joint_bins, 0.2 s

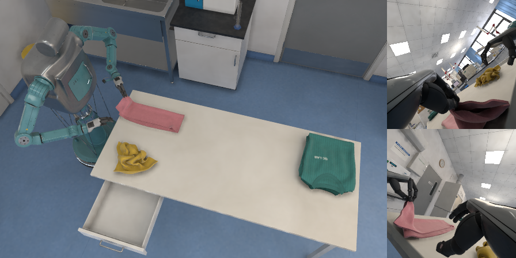R joints -20 51 -25 123 49 12 -1, 346 -150 910, 46 61 -64, 69 20 70, 61, tips 15 9 124, 21 84 125, 4 85 126. L joints 15 52 -64 125 -69 -26 102, 374 69 927, 57 -49 -66, -51 43 -75, 0, tips 12 -40 124, 21 -45 124, 6 -51 126. Torso joints 349. Base. Camera 1277 -1055 2678, -18 49 -85, 95 30 -3

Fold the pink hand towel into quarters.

129 116 142 131 140 107 133 161 128 128 128 128 128 128 128 128 128 148 131 119 139 178 116 92 0 128 128 128 128 128 128 128 128 128 128 128 128 128
